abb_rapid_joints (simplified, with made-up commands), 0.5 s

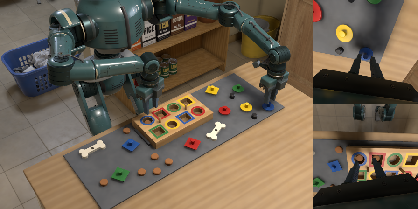R joints 99 28 -101 108 -84 81 -116, 405 -67 93, -1 1 -100, -26 97 1, 39. L joints 91 36 -102 45 99 -82 8, 610 375 58, 0 0 -100, 0 100 0, 27. Torso joints 399. Base. Camera 1353 -683 1073, -63 43 -65, 57 82 -2
T_ROB_R: MoveAbsJ [99.3,27.7,-101.1,108.0,-83.8,80.7,-116.2], v10, fine, tool0;
T_ROB_R: g_MoveTo 39.2;
T_ROB_L: MoveAbsJ [90.8,36.1,-102.0,44.6,98.8,-82.3,7.9], v10, fine, tool0;
T_ROB_L: g_MoveTo 26.5;
Set_torso [398.6];
Set_base [0.0,0.0,0.0];

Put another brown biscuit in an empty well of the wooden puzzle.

T_ROB_R: MoveAbsJ [99.2,45.7,-105.0,118.5,-88.3,79.5,-142.1], v200, fine, tool0;
T_ROB_L: MoveAbsJ [90.7,36.0,-102.0,44.4,98.8,-82.3,7.7], v10, fine, tool0;
Set_base [0.0,-0.2,0.0];
